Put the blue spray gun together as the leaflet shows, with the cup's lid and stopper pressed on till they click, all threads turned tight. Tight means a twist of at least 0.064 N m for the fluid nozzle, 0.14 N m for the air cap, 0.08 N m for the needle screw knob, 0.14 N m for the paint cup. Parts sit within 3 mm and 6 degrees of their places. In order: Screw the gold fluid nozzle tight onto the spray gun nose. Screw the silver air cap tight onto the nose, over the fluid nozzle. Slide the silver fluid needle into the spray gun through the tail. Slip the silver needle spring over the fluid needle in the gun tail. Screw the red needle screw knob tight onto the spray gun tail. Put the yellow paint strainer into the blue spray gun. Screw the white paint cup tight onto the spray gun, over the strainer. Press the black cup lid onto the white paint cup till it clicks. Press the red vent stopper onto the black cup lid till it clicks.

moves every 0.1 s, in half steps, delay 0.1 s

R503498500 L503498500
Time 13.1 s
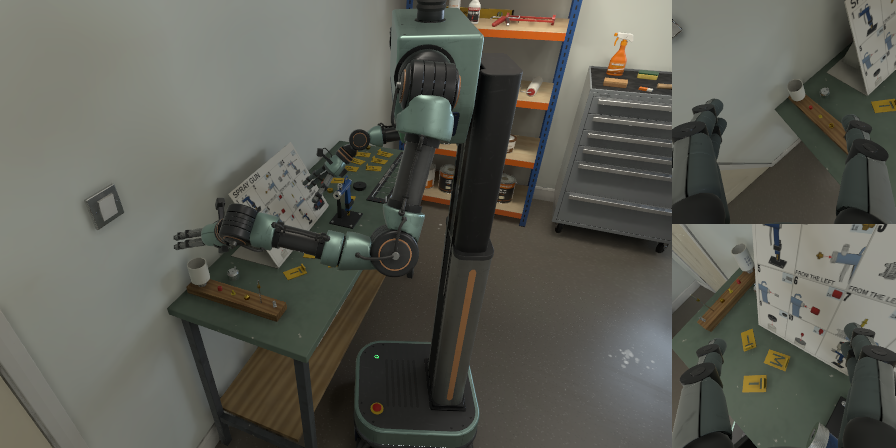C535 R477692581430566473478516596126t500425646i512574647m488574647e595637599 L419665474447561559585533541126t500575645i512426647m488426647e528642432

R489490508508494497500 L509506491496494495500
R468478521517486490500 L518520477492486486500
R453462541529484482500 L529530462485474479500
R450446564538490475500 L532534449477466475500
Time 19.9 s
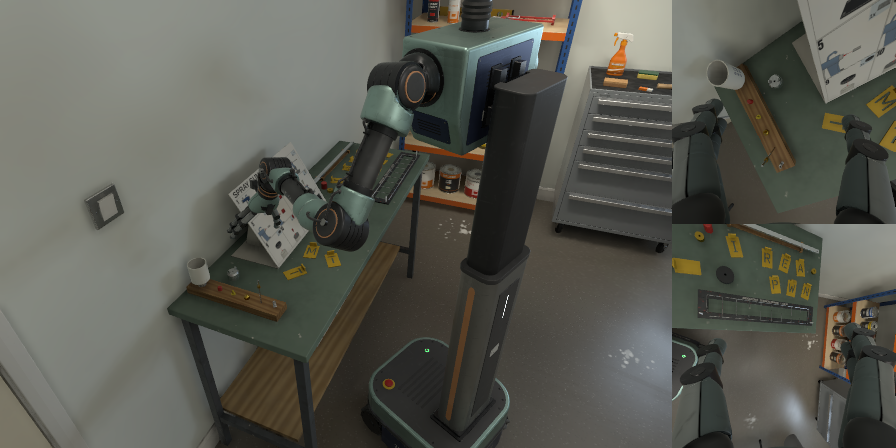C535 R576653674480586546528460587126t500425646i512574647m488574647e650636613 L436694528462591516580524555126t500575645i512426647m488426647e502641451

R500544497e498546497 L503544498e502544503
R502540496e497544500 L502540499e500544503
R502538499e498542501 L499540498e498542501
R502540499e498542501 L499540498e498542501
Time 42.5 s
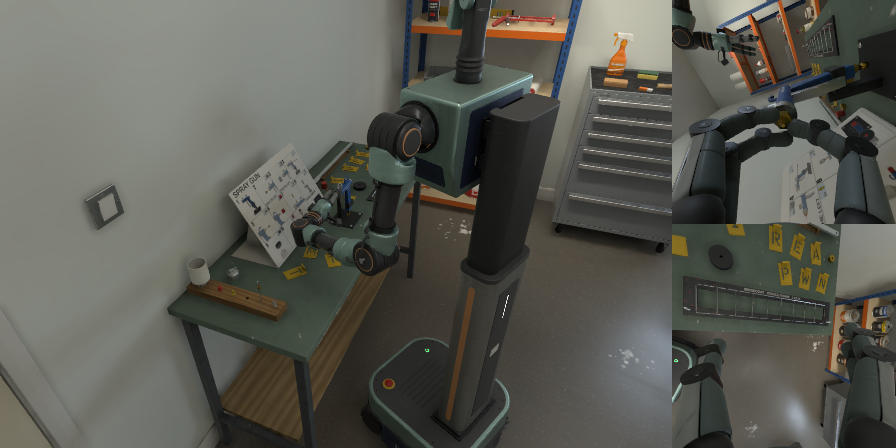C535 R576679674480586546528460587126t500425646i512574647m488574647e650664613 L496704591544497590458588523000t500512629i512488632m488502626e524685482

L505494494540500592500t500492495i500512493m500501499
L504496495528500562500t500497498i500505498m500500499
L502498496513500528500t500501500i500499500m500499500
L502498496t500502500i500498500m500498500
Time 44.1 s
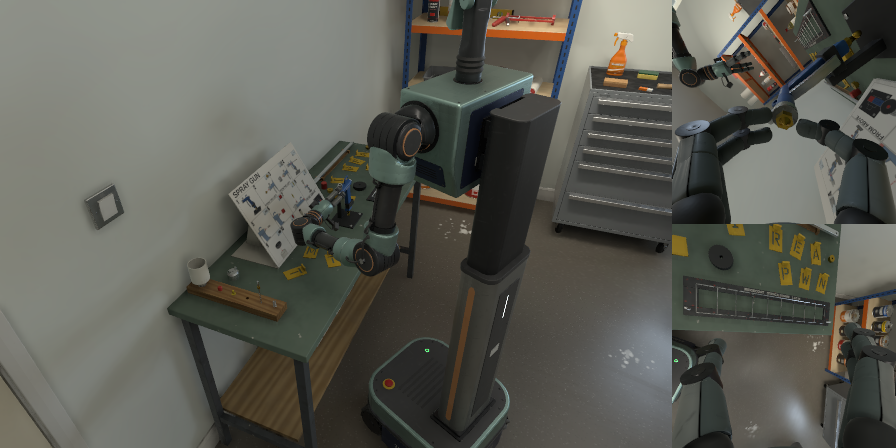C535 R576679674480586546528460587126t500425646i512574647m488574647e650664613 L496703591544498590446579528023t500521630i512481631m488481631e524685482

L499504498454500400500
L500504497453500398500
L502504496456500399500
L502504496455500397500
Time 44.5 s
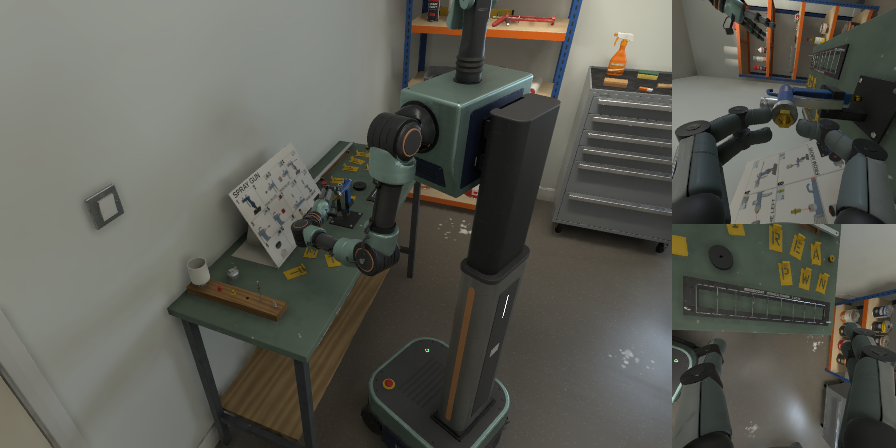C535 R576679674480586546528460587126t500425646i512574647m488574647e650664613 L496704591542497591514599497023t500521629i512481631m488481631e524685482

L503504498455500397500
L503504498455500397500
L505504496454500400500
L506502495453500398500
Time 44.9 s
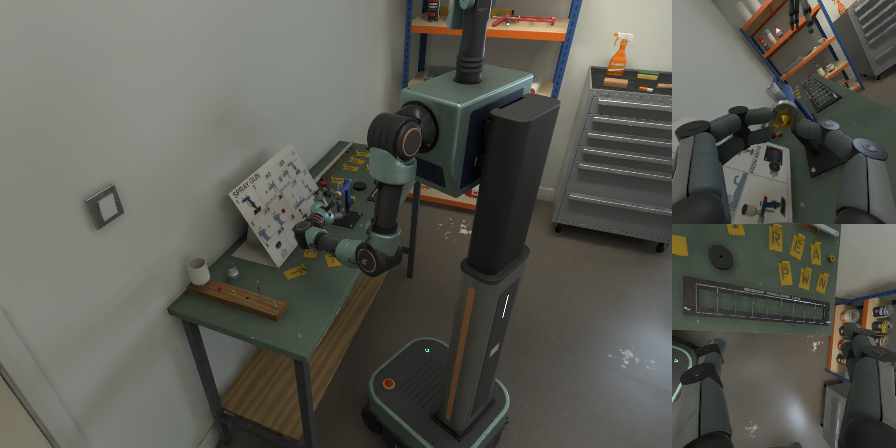C535 R576679674480586546528460587126t500425646i512574647m488574647e650664613 L496705591540497592575558469023t500521629i512481631m488481631e526685482

L506500495456498399500
L505498494456498399500
L505496494455500397500
L505496496454500400500
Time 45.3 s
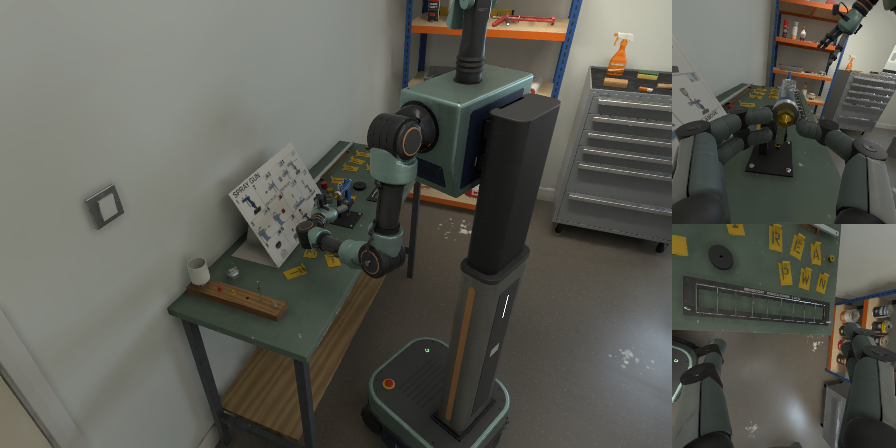C535 R576679674480586546528460587126t500425646i512574647m488574647e650664613 L497706590538500593591481463023t500521629i512481631m488481631e528685480

L505496496454500400500
L505496496456500399500
L504494495456500399500
L502492496455500397500
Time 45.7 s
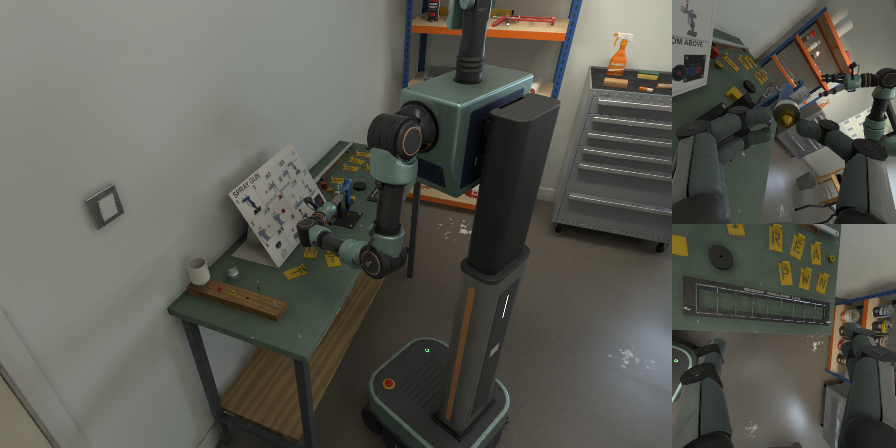C535 R576679674480586546528460587126t500425646i512574647m488574647e650664613 L498706590539503592552417481023t500521629i512481631m488481631e528685479

L500490497456500399500
L502492499455500397500
L500492500453500398500t500496500i500504500m500504500
L499494498453500398500t500495500i500505500m500505500
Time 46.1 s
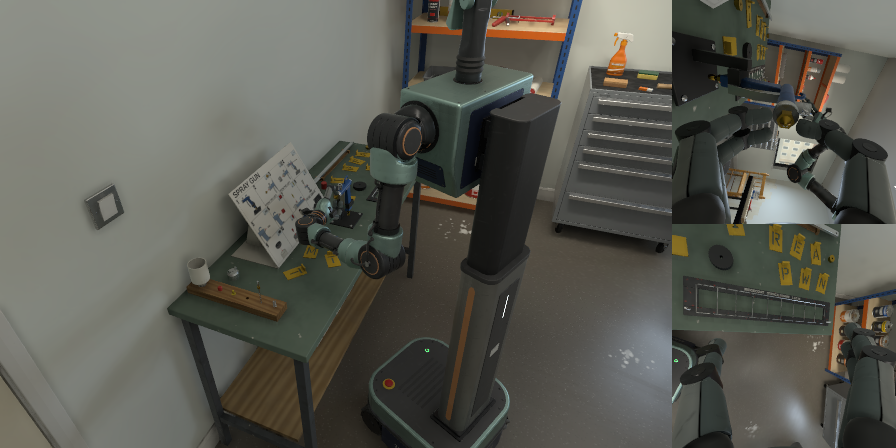C535 R576679674480586546528460587126t500425646i512574647m488574647e650664613 L499704590542503591481403512023t500521629i512481631m488481631e527685479

L497494500458500405500i500505500m500505500
L499496498475500442500t500497500i500505500m500505500
Lt500502500i500505500m500505500
L500498497498500497500i500505500m500505500
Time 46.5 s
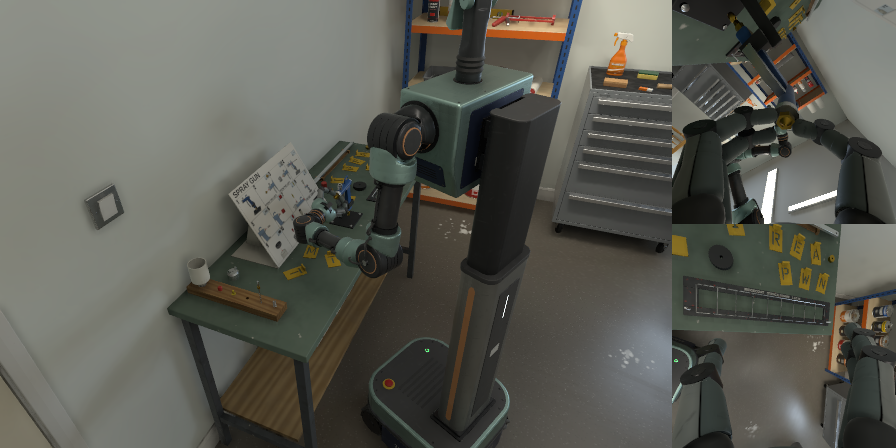C535 R576679674480586546528460587126t500425646i512574647m488574647e650664613 L498703590544503590430438536013t500516630i512486631m488486631e526685480

L500498497499500498500i500501500m500505500
L499498498500500500500m500505500
Lm500505500
Lt500496499i500503498m500501499
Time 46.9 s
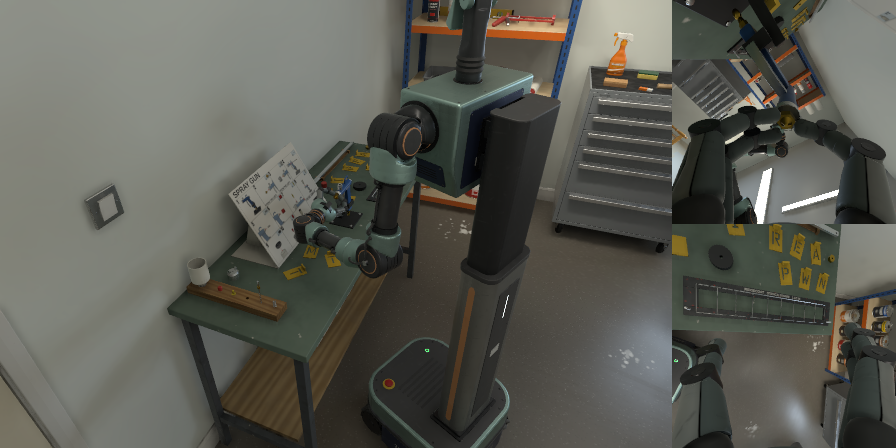C535 R576679674480586546528460587126t500425646i512574647m488574647e650664613 L498703590544503590429440537012t500519630i512488631m488492631e526685480

L502498499502498506500t500491496i500507496m500504497
L503500498518500539500t500487493i500511494m500506495
L505502496536500577500t500490494
L505504496543500597500t500492495i500509495m500503498
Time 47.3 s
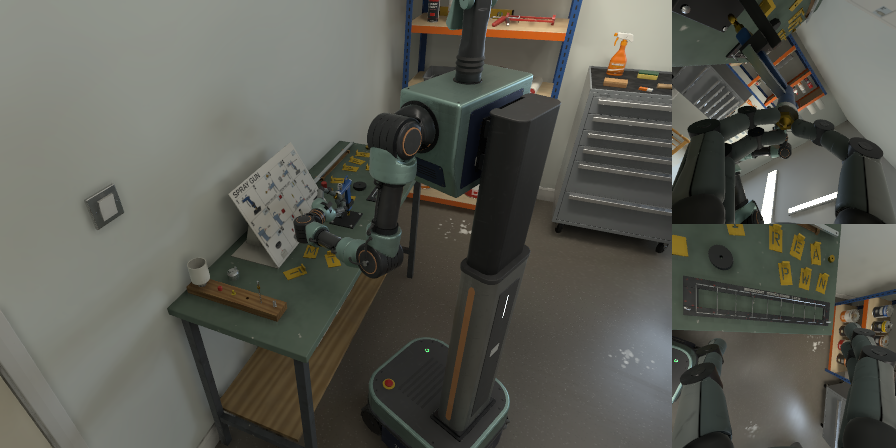C535 R576679674480586546528460587126t500425646i512574647m488574647e650664613 L498703590543504590436431533007t500516629i512488631m488496628e526685480

L505504496544500601500t500491495i500510495
L502504496545500603500t500489494i500511494m500501500
L502506496546500600500t500489493i500512493m500502499
L500506497544500601500t500487493i500515493m500504499
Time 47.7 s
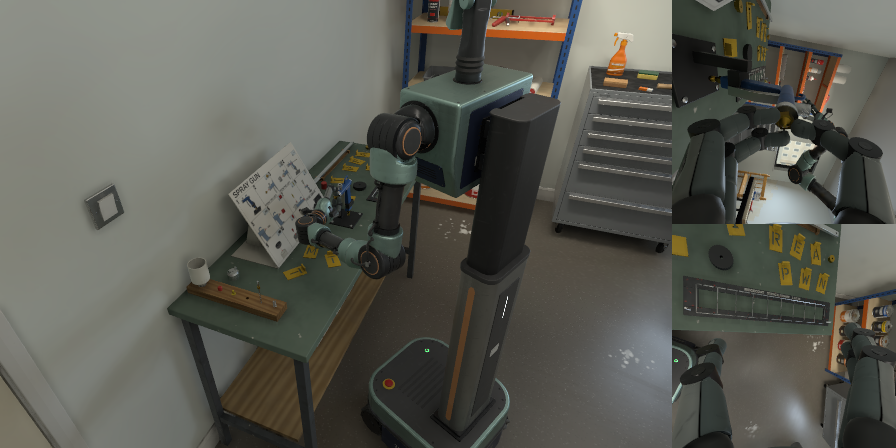C535 R576679674480586546528460587126t500425646i512574647m488574647e650664613 L498704590540504591500400504005t500515629i512488631m488499626e527685479

L500506497545500603500
L499506498545500603500
L497506500545502603500t500486492i500517492m500502500
L497506500545500603500
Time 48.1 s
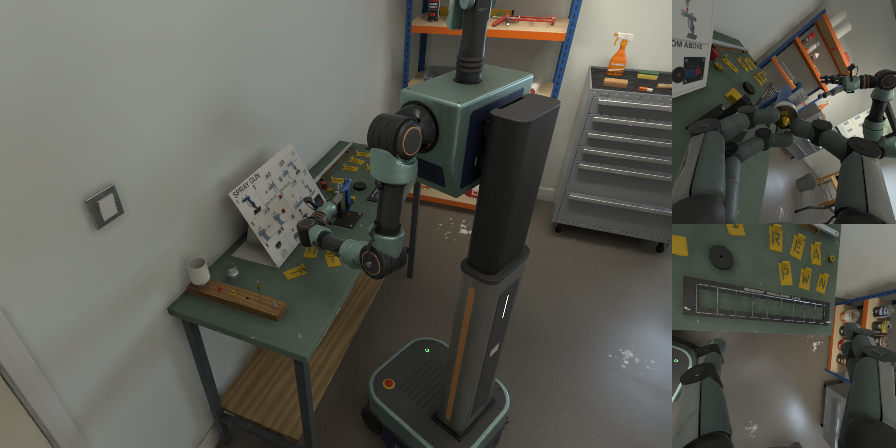C535 R576679674480586546528460587126t500425646i512574647m488574647e650664613 L498705590538502592566429474002t500514630i512488632m488502625e528685479

L496506501545500603500
L497504502544500601500
L495502504545500603500
L495502504545500603500
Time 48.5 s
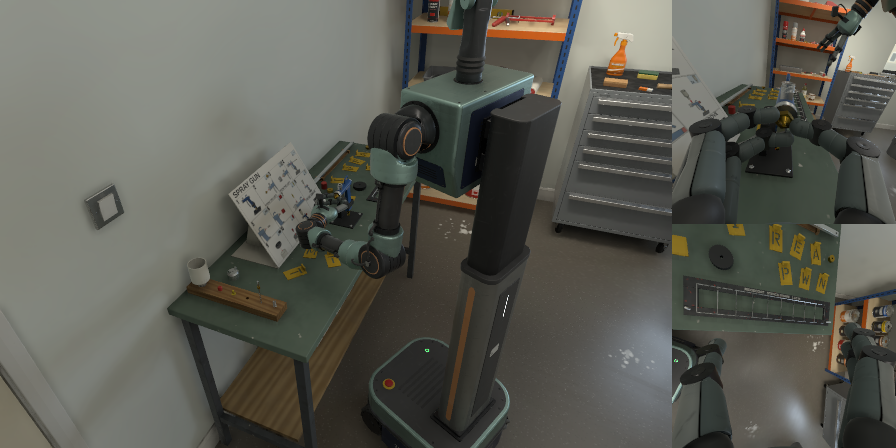C535 R576679674480586546528460587126t500425646i512574647m488574647e650665613 L497705590538499592592501462002t500514630i512488632m488503626e527685480

L494500502544500601500
L494498502545500603500
L497498502545500603500
L497496502545500603500
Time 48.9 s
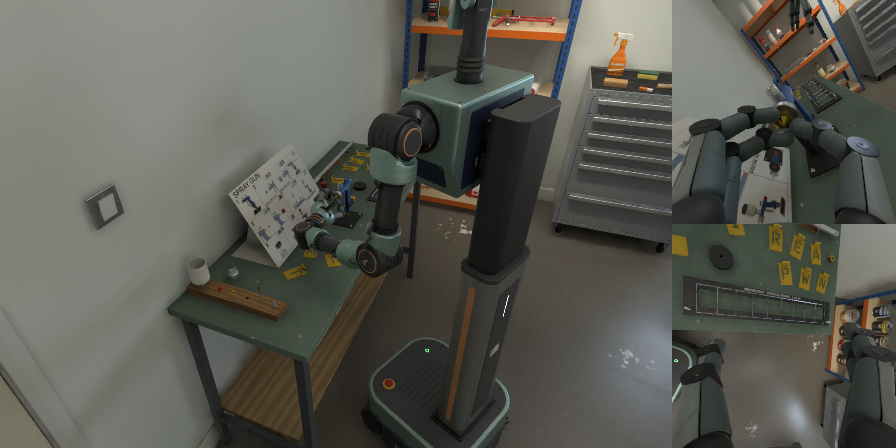C535 R576679674480586546528460587126t500425646i512574647m488574647e650665613 L496705590540496592564573475002t500514630i512487633m488503626e525685482

L497494502545500603500
L498494501545500603500
L500494500545500603500
L500494500545500603500
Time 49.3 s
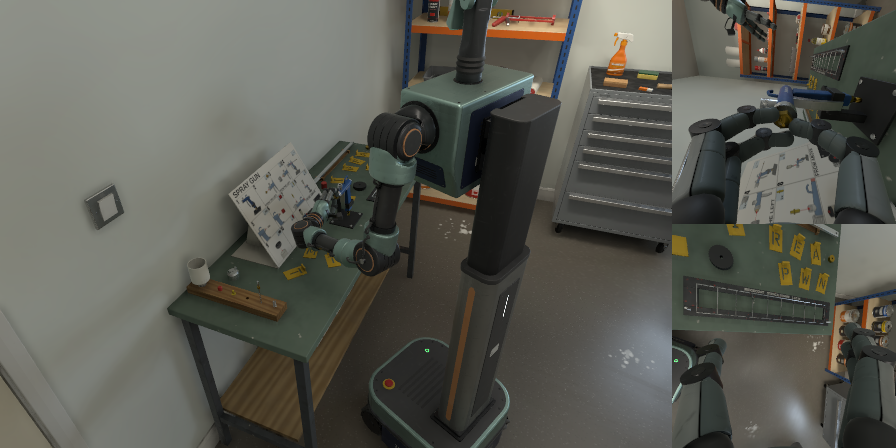C535 R576679674480586546528460587126t500425646i512574647m488574647e650665613 L496704591543496590497600506002t500514630i512487633m488503626e524685482

L502492499546500605500
L503494498544500601500i500518490
L503494498543500597500t500490493i500514492
L503496498528500562500t500496498i500505498
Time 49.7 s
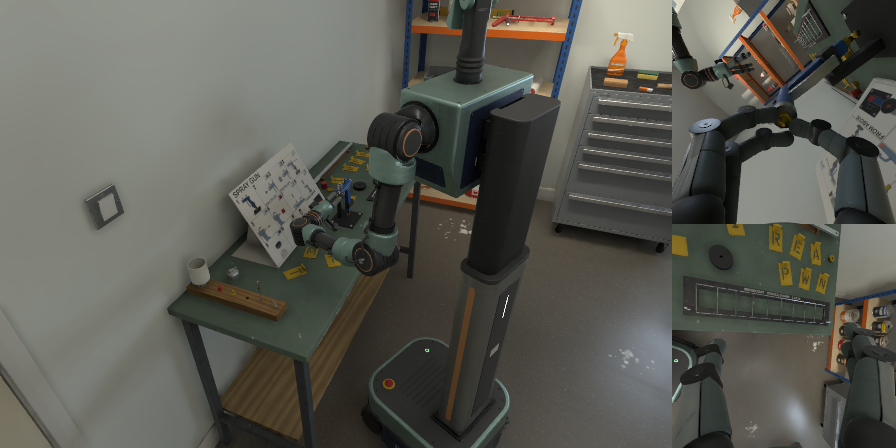C535 R576679674480586546528460587126t500425646i512574647m488574647e650665613 L496703590545499589432565535002t500514631i512487633m488503626e523685482

L502496499513500528500t500501500i500499500m500499500
L502498499t500502500i500498500m500498500
L502498499499500498500t500504500i500496500m500496500
Lt500505500i500496500m500495501
